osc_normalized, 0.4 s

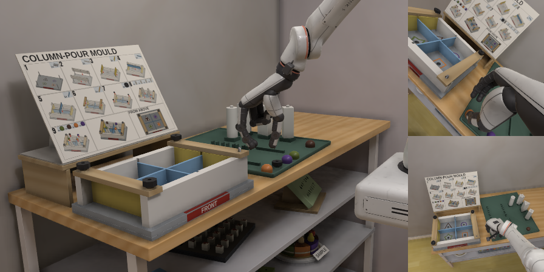R 512 -5 106, -8 -1 -100, 98 18 -8, 37, tips 21 37 177, 33 95 178, 9 96 177, -14 57 94, -30 56 85. Base. Camera -125 1073 426, 60 -77 -23, -79 -61 -4

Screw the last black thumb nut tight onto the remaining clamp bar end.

[-0.003, -0.335, -0.166, -0.006, 0.018, 0.248, 0.46, 0.000, 0.000, 0.000, 0.000, 0.000, 0.000, 0.000, 0.000, 0.000, 0.000, 0.000, 0.000, 0.000, 0.000, 0.000, 0.000, 0.000, 0.000]
